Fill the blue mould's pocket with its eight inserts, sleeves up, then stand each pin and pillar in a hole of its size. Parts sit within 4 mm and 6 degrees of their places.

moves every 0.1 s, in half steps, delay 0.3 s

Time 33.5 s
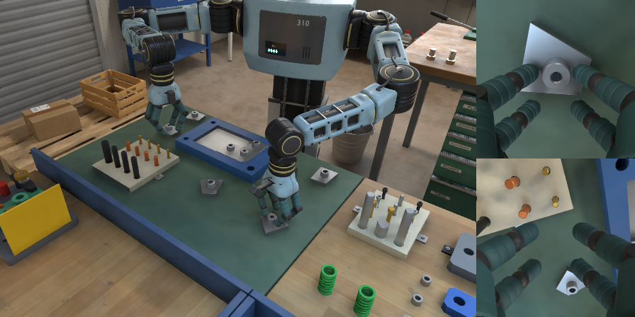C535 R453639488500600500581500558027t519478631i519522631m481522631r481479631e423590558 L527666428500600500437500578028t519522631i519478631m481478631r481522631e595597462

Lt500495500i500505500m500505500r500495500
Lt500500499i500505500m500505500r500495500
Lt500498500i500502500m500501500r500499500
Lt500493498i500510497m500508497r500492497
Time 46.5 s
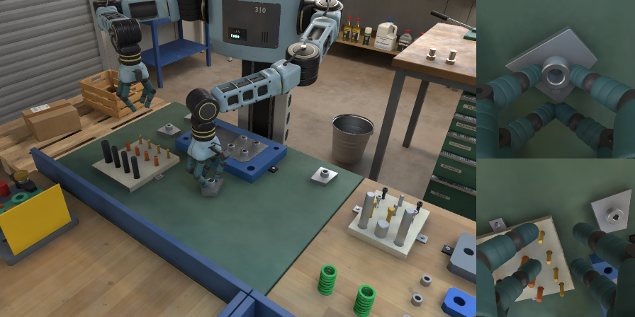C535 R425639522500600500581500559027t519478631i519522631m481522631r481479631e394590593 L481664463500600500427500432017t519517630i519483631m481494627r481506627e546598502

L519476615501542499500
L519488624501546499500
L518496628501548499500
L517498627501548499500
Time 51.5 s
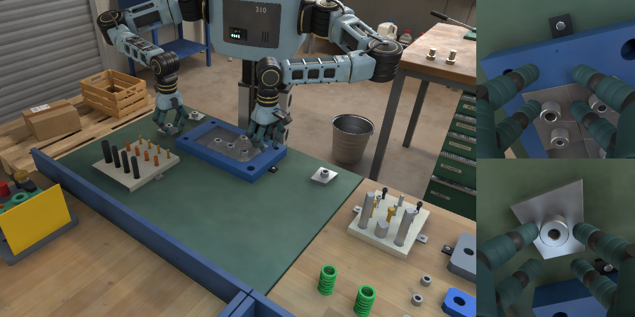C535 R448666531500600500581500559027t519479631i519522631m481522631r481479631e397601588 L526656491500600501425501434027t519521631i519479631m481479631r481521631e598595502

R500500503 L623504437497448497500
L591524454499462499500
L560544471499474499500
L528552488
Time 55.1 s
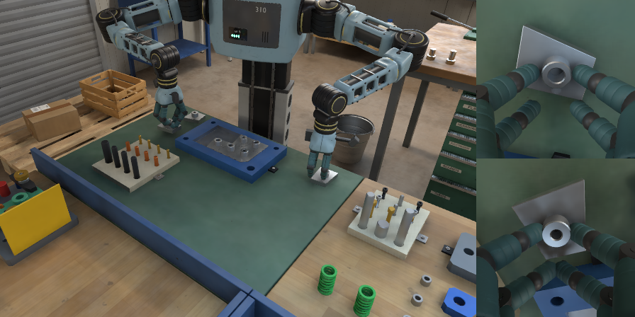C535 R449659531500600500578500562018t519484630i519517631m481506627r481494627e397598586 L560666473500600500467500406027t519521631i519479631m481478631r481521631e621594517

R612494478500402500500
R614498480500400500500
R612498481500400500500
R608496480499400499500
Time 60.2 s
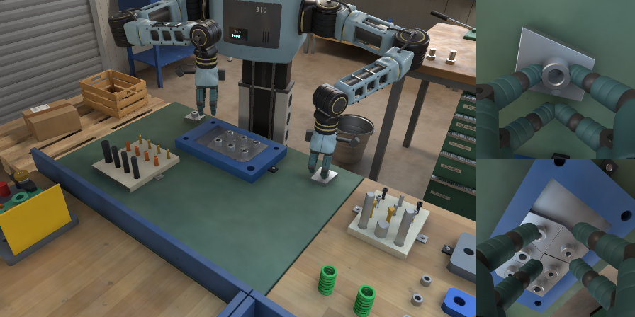C535 R477638512499600500510500599028t519478631i519522631m481521631r481480631e416592554 L560666473500600500467500406017t519517631i519483631m481494627r481505627e621593517

R373498470499606501500 L471432522
R371498471497606500500 L448422539
R370498473497606500500 L420432557500502500500
R370500476499604501500 L398456572
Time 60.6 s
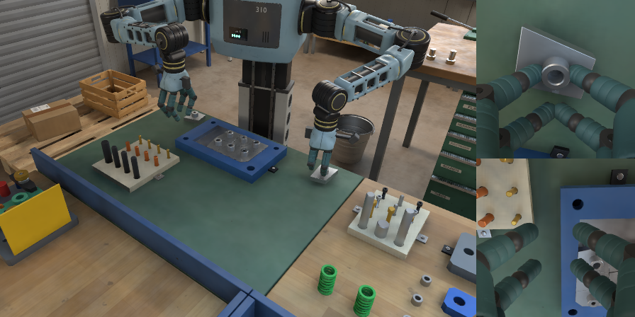C535 R456638504500600501569500573028t519478631i519522631m481521631r481479631e408591562 L559662474500600500467500406017t519517631i519483631m481494627r481505627e621592517

R375500480499600501500 L386478580501504499500
R387500484499590501500e491492513 L382492584
R416498488499568501500 L380498586
R446498494499546501500 L382498587500502500500
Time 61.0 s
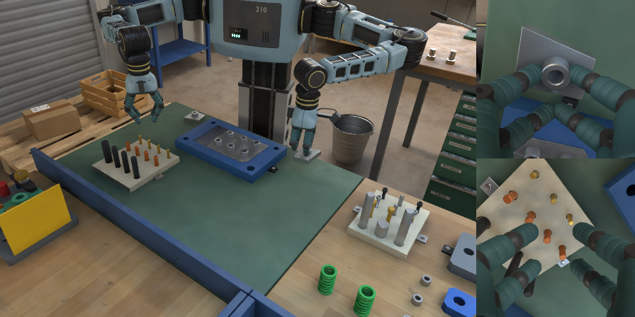C535 R433638499500600500599500516028t519478631i519522631m481521631r481479631e404591569 L545652483500600500466500406017t519517631i519483631m481494627r481505627e617591513

R474498498 L383498588
L383498586500504503500
L383498586
R500498503500500500500 L383498586501504501500
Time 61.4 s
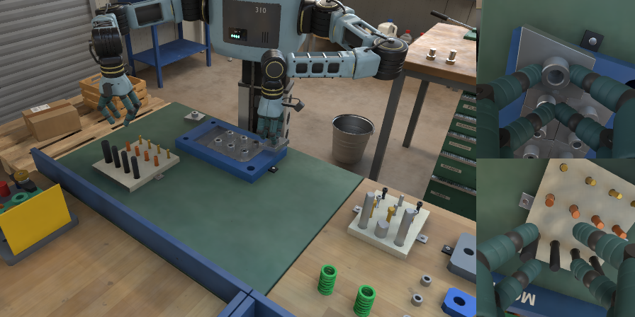C535 R419638496500600500597500476028t519478631i519522631m481521631r481479631e402590571 L523652497501600500465500406017t519517631i519483631m481494627r481505627e602594503

L383498586e362508493
L386496583e366504504
R503500503 L396496575500502503500
L414498565
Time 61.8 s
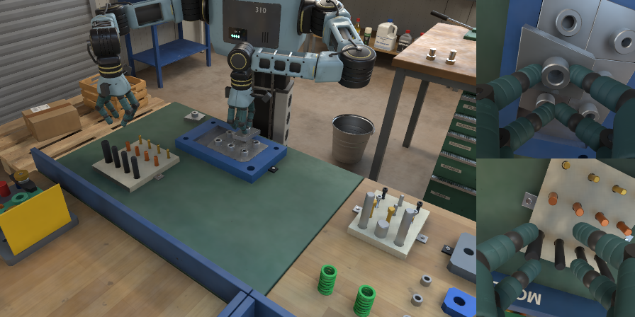C535 R418638496500600500597500474028t519478631i519522631m481521631r481479631e402590571 L502652512501600500463500407017t519517631i519483631m481494627r481505627e580598498

L441502546
L467508527
L488520510
L497526503
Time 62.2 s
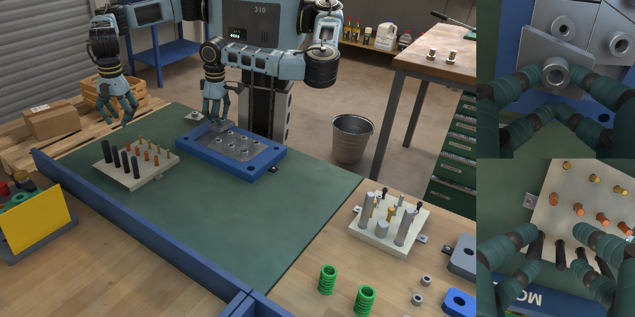C535 R418638496500600500597500474028t519478631i519522631m481521631r481479631e402590571 L484652524501600500462500408017t519517631i519483631m481494627r481505627e558598499

L501520501500500500500
hold
hold
hold
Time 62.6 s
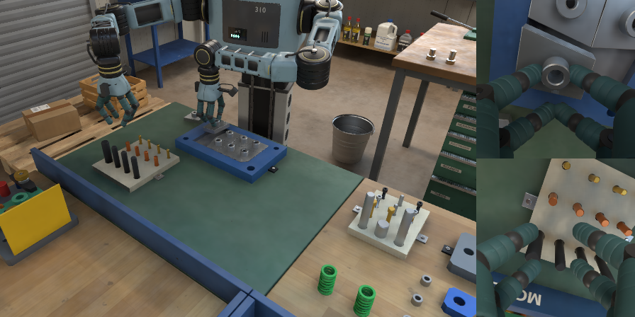C535 R418638496500600500597500474028t519478631i519522631m481521631r481479631e402590571 L481656526500600500462500408017t519517631i519483631m481494627r481505627e553600501

hold
hold
hold
R504496501 L506496500
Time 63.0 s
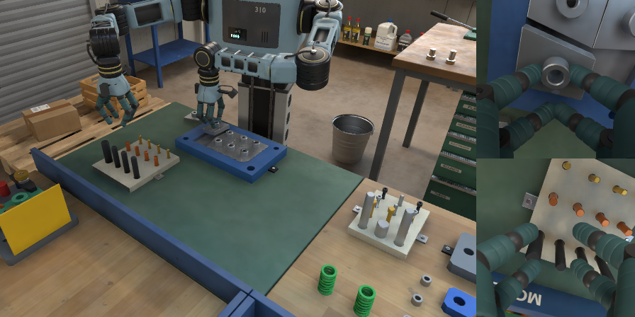C535 R418638496500600500597500474028t519478631i519522631m481521631r481479631e402590571 L481657526500600500462500408017t519517631i519483631m481494627r481505627e553601501

R507496501
hold
L504496501
hold
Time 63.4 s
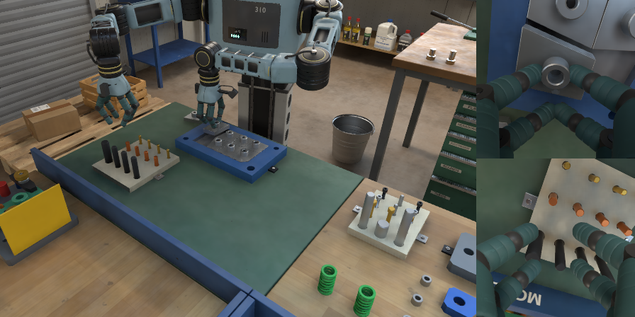C535 R418638496500600500597500474028t519478631i519522631m481521631r481479631e402590571 L481657526500600500462500408017t519517631i519483631m481494627r481505627e553601501

hold
L504496501501500501500
L504498501503502506500
L506498500506502508500
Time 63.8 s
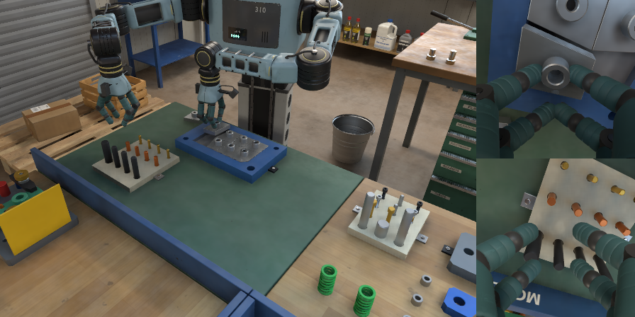C535 R418638496500600500597500474028t519478631i519522631m481521631r481479631e402590571 L481657526500600500462500408017t519517631i519483631m481494627r481505627e553601501

L506502500506502508500
L504506501
L506504500
L504502498
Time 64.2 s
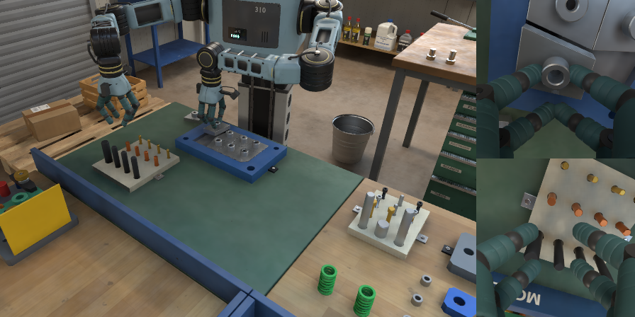C535 R418638496500600500597500474028t519478631i519522631m481521631r481479631e402590571 L481657526497600502461501408017t519517631i519483631m481494627r481505627e555601500

L506498497
L504498498
L504500498
L503502500
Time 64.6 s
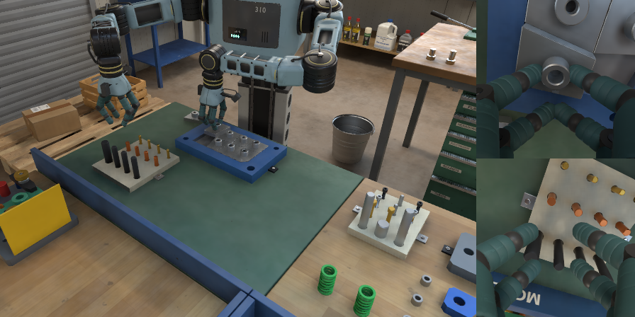C535 R418638496500600500597500474028t519478631i519522631m481521631r481479631e402590571 L482658526495600504461501408017t519517631i519483631m481494627r481505627e557602500

L504506501
L503506503
L504508504
L504508504
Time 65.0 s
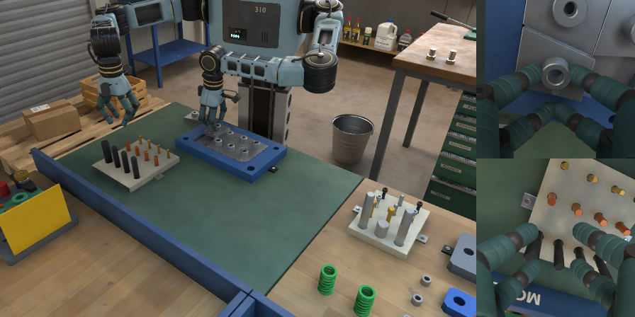C535 R418638496500600500597500474028t519478631i519522631m481521631r481479631e402590571 L482659525495600504461501408017t518517631i519483631m481494627r481505627e557602500

L504506504
hold
hold
L503498503
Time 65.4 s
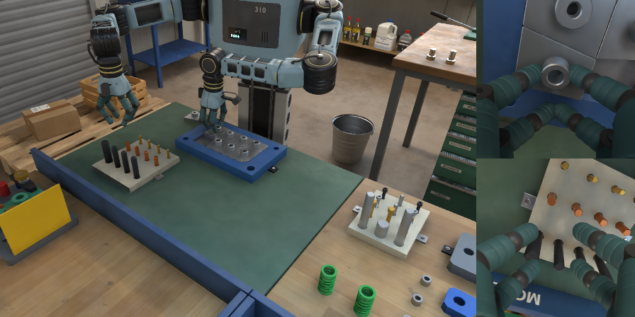C535 R418638496500600500597500474028t519478631i519522631m481521631r481479631e402590571 L482661526495600504461501408017t518517631i519483631m481494627r481505627e557603500

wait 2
Lt500490497i500516494m500507497r500493497
L503494500t500498499i500504499m500502499r500498499
L503480500t500501500i500498500m500498500r500502500
L501468501t500503500i500496500m500497500r500504500
L502468504t500504500i500496500m500496500r500504500
L498482511500504500500t500503500i500497500m500493501r500507501
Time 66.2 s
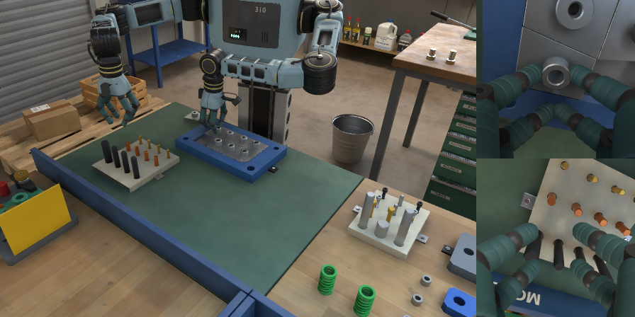C535 R418638496500600500597500474028t519478631i519522631m481521631r481479631e402590571 L482661526495600504461501408018t518517631i519483631m481493627r481506627e557603500

L482492538499514499500m500491502r500509502
L463498567496524499500m500491503r500510503
L442500604494536497500m500493502r500508502
L429500628496546496500m500495502r500506502
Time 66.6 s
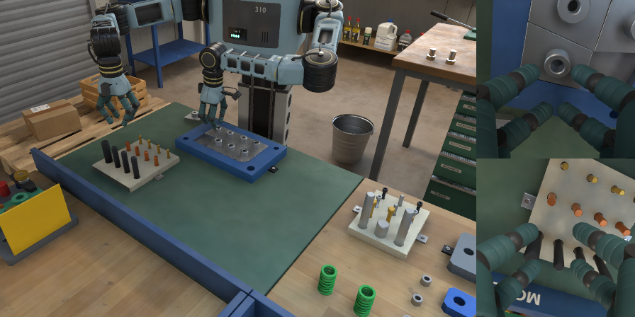C535 R418638496500600500597500474028t519478631i519522631m481521631r481479631e402590571 L482656526495600504460501408026t518521631i519479632m481489628r481510628e557602500

L425500638496550496500
L430504629497546497500m500498501
L449520597499534499500
L470538562500522500500m500499500
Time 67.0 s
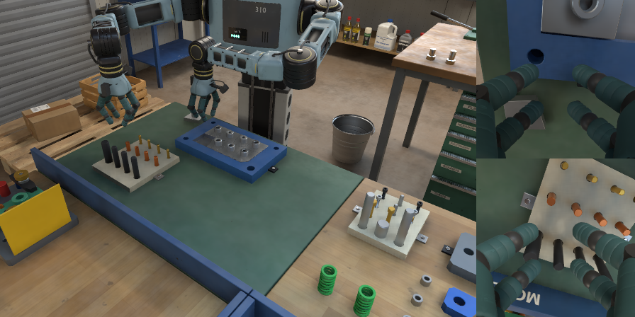C535 R418638496500600500597500474028t519478631i519522631m481521631r481479631e402590571 L473657541498600502443500418027t518521631i519478632m481481630r481520630e541601505

L487548529499512501500m500499500
L499546510
L501530501
L503514500
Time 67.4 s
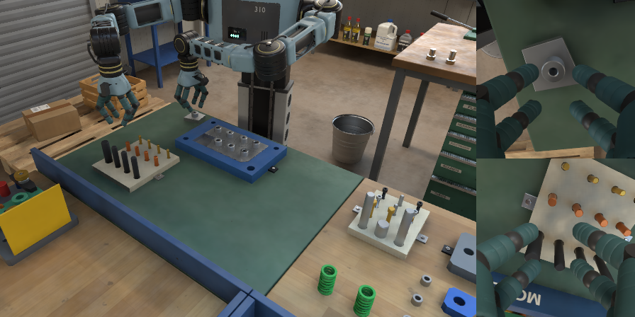C535 R418638496500600500597500474028t519478631i519522631m481521631r481479631e402590571 L462660560501600500426501433027t518521631i519478632m481479631r481521631e525602517

hold
hold
hold
Rt500504500i500495500m500495500r500504500 Lt500495500i500506499m500505500r500495500
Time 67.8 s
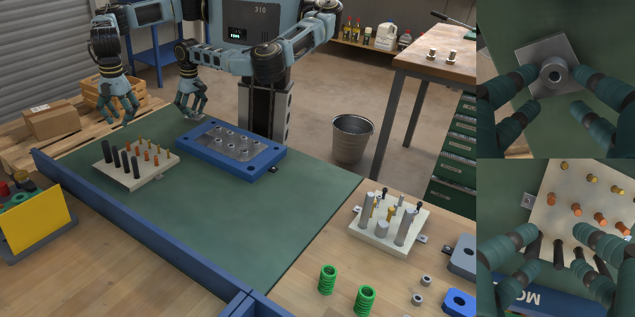C535 R418638496500600500597500474028t519478631i519522631m481521631r481479631e402590571 L461666561500600500424500435027t518521631i519478632m481478631r481521631e524604519

L503500503
Li500506500m500505500
Ri500499500m500499500r500501500 Lt500501500i500500499m500505500r500495500
Rt500503499i500494498m500494498r500506498 Lt500499500i500501500m500501500r500499500
Rt500502500i500498500m500499500r500502500 Lt500493498i500510497m500508497r500492497
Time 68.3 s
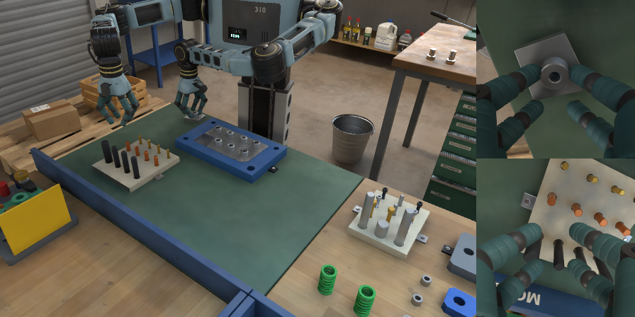C535 R418638496500600500597500474021t519481631i519518631m481518631r481482631e402590571 L461666561500600500424500435021t518518631i519481631m481482631r481518631e525604519

Rt500504499i500492498m500492498r500507498 Lt500487495i500519493m500515493r500485493
Rt500509497i500485494m500486494r500514495 Lt500484493i500524489m500520490r500480490
R503500503t500501500i500498500m500498500r500501500 Lt500485494i500523490r500485493
R503510503t500505499i500493498m500493498r500507498 L504498501t500485494i500523490m500511495
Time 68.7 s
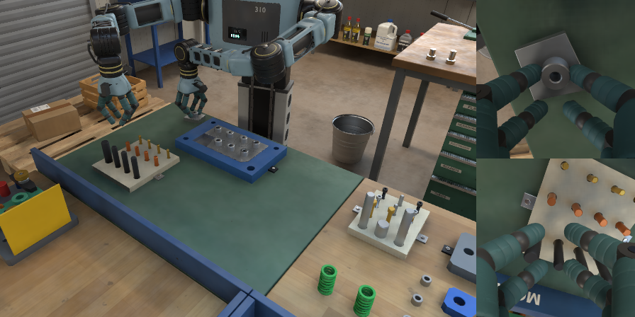C535 R418638496500600500597500474015t519484630i519515630m481515630r481485630e402590571 L461666561500600500424500435019t518517631i519482631m481487630r481513630e524604519

R503524503t500495503i500509504m500509504r500492504 L504496501
R502552504t500496502 L503482500500498500500
R499578504r500493503 L503464494500494500500
R499594507m500504501 L505440477500480500500
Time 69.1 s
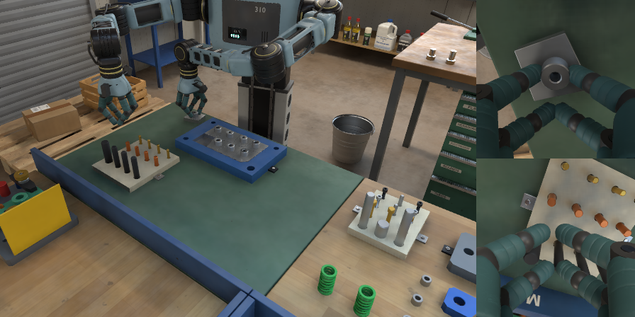C535 R418639496500600500597500474002t519489629i519507628m481507628r481492628e402590571 L461666561500600500424500435017t518516630i519483631m481494627r481505627e525604519

R497594506i500502500 L509422454500460500500
R500576506r500499500 L515432422500434500500
R500552506499502501500 L520454393500412500500
R502526504 L524478373499396499500
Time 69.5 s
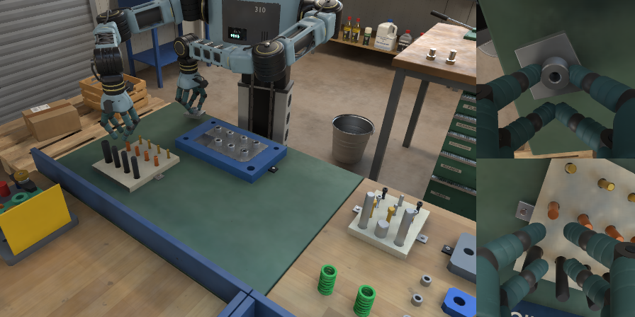C535 R418652497500600500597500474014t519484631i519515631m481515631r481485631e402595572 L461660559500600500429500429017t518516630i519483631m481494627r481506627e525602518

L528490366499388499500
R503500503500500500500 L531496363499386499500
R503498503 L534498366499386499500
L533498378500398500500
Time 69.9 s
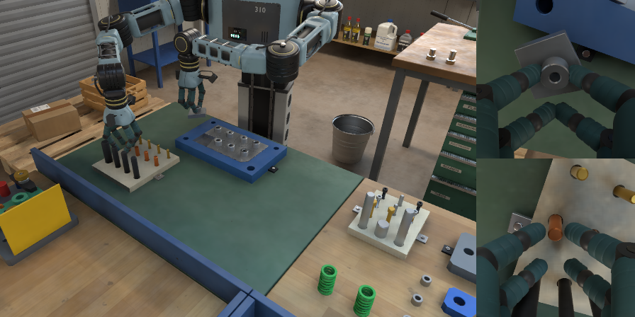C535 R417662497500600500596500474015t519484631i519515631m481515631r481484631e403599572 L465652540500600500476500403017t518516630i519483631m481494627r481506627e534599510

L531498398499414499500
L524500430499440499500
L515506460499464499500
L508518483
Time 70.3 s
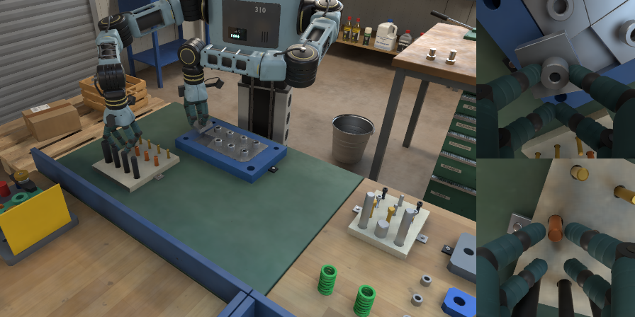C535 R417662497500600500596500474015t519484631i519515631m481515631r481484631e403599573 L471652517500600501541501409017t518516630i519483631m481494627r481506627e545600503

L504526496499494501500
L504522501
hold
hold
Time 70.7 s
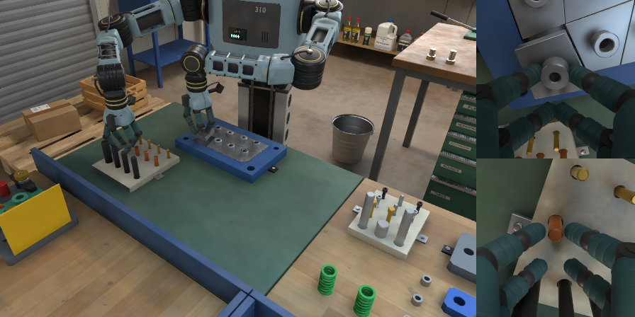C535 R417662497500600500596500474015t519484631i519515631m481515631r481484631e403599573 L473654509500600500560500420017t518516630i519483631m481494627r481506627e549601502

hold
hold
L501496501500502506500
L504498501499504513500
L504502501
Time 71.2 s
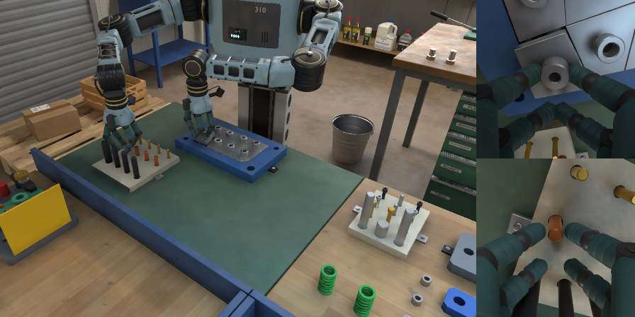C535 R417662497500600500596500474015t519484631i519515631m481515631r481484631e403599573 L473657509500600500561500420017t518516630i519483631m481494627r481506627e550602502

L506506503
Lt500486495i500524489
L504502504
L507498504
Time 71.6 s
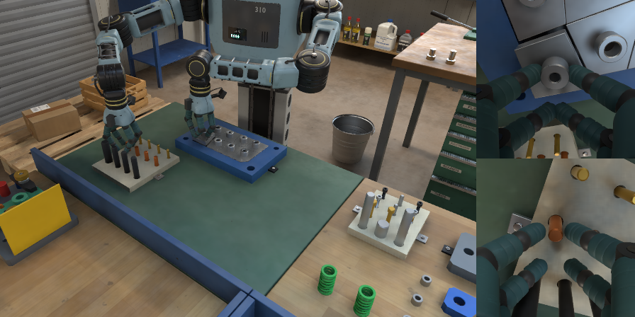C535 R417662497500600500596500474015t519484631i519515631m481515631r481484631e403599573 L473657509494600499559503419017t518516630i519483631m481494627r481506627e552603501

hold
L509500502
L504502501
L504506501
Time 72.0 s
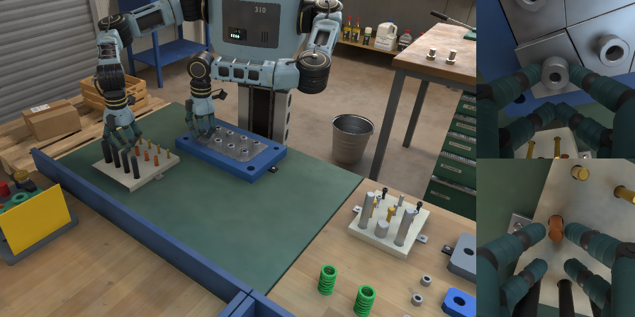C535 R417662497500600500596500474015t519484631i519515631m481515631r481484631e403599573 L474658509494600499559503419017t518516631i519483631m481494627r481506627e553603501

L503508503
L503508503
L501508501
L501506501
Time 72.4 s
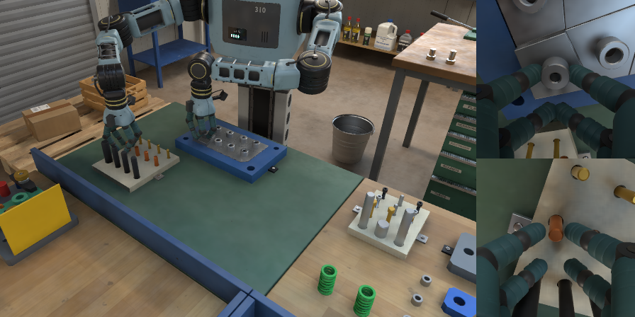C535 R417662497500600500596500474015t519484631i519515631m481515631r481484631e403599573 L474659509494600499559503419017t518516631i519483631m481494627r481506627e553604501

L501504501
L501500501
hold
hold
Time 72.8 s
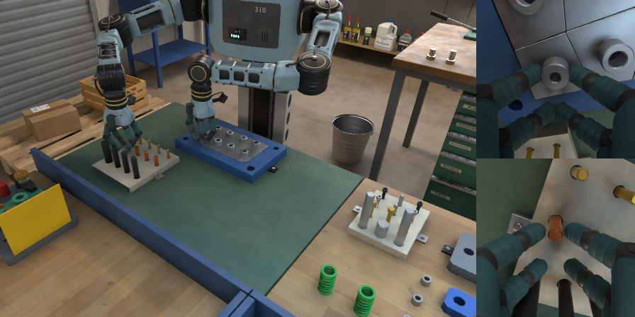C535 R417662497500600500596500474015t519484631i519515631m481515631r481484631e403599573 L474661509494600499559503419017t518516631i519483631m481494627r481506627e553605502

R503498500t500505500i500495500m500495500r500506500 Lt500493497i500513495m500506497r500494497
L503492500t500499500i500499500m500501500r500501500
Rt500505500m500495500 L504474501t500502500i500498500m500498500r500502500
Rt500500499i500501500m500495500r500506500 L508450500t500504500i500496500m500496500r500504500
Rm500495500r500506500 L526414489t500504500i500497500m500495500r500504500
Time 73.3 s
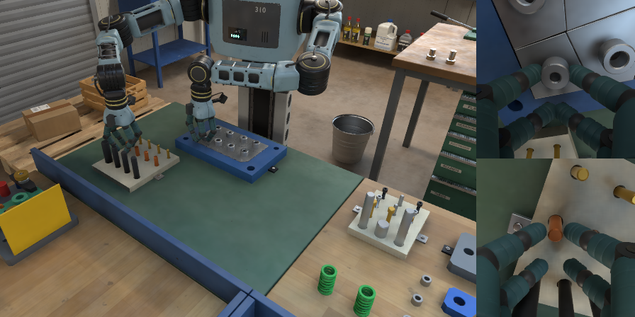C535 R417662497500600500596500474011t519486631i519514631m481514631r481486631e403599573 L474661509494600499559503419018t518517631i519483631m481494627r481506627e553605502

Rm500495500r500506500 L549386477i500498500m500492502r500508502
Rt500502500i500496499m500498499r500502499 L582368458m500490503r500509503
Rt500506499i500491497m500494497r500506497 L611368444500500497500m500491503r500509503
Rt500509497i500486495m500489494r500510494 L632392434m500493502r500507502
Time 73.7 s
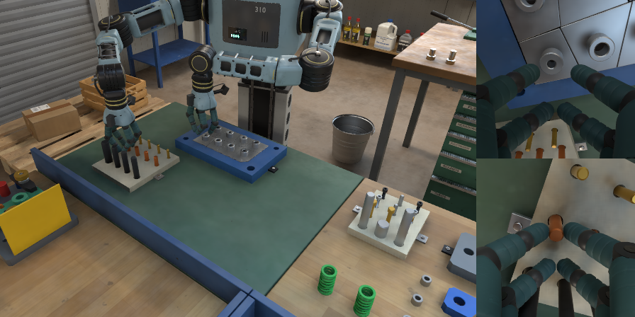C535 R417662497500600500596500474011t519487631i519514631m481508631r481493631e403599572 L476651508494600499559503419026t518521631i519479631m481490628r481510627e554602500

Rt500509496i500486494m500488493r500512493 L639424432501500496500m500495501r500505501e620454494
Rt500509496i500486494m500488494 L640460430e628468506
L640482430501500496500
Rt500508497r500511495 L640494430500500494500
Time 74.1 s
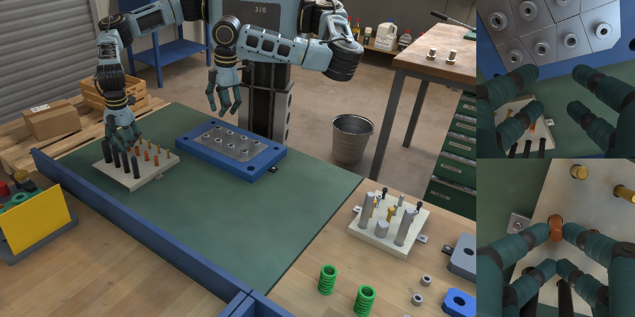C535 R417662497500600500596500474007t519489631i519512631m481506630r481495631e403599572 L495630499494600499559503419027t518521631i519478631m481481631r481519630e570592496

R501496501 L640500430501500493500
R501478501 L640500430
R501456501 L640500430
R504436504 L640500430500500494500
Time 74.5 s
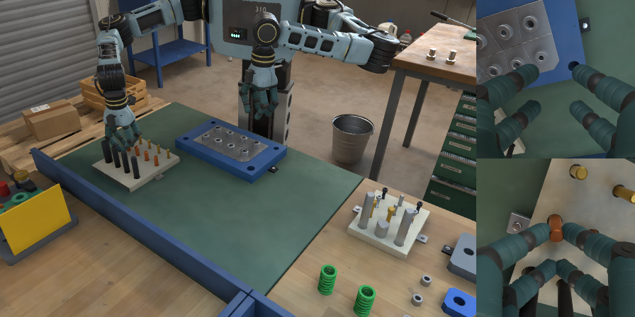C535 R417662497500600500596500474007t519489630i519512631m481506630r481495630e403599572 L519626487496600499559502419027t518521631i519478631m481479631r481521631e593588499

R513430507 L640500430
R539446514500504500500e497480497 L636500432
R570472524500508500500e499490499 L626502437498500496500
R606492538500512500500e503500494 L600502450
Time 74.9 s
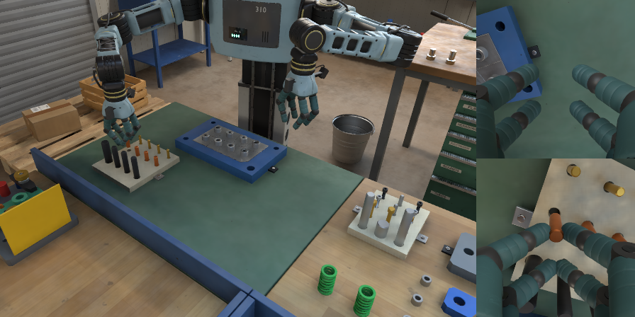C535 R418654497500600500596500474007t519489630i519512631m481506630r481495630e402597573 L543626474498600500559502419027t518521631i519478631m481479631r481521631e610588507

R632498545501514499500e507506490 L571500467
R648500552501516499500 L539500484500500497500
R652500553501518499500
R655500553500518497500
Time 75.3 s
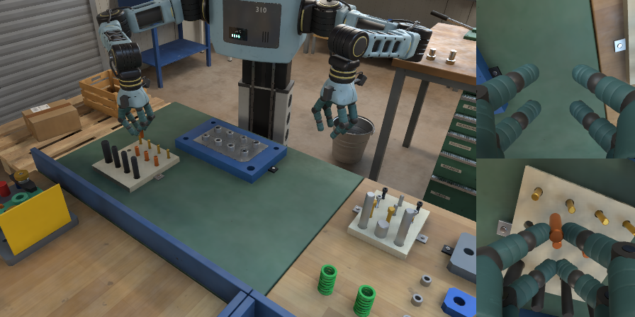C535 R431649502499600499595501469007t519489630i519512631m481506630r481495630e402595573 L564626464499600500559501419027t518521631i519478631m481479631r481521631e619587515

R654500552500518497500
R651500552500516497500
R644500551501516499500
R615500540501512499500e553512445
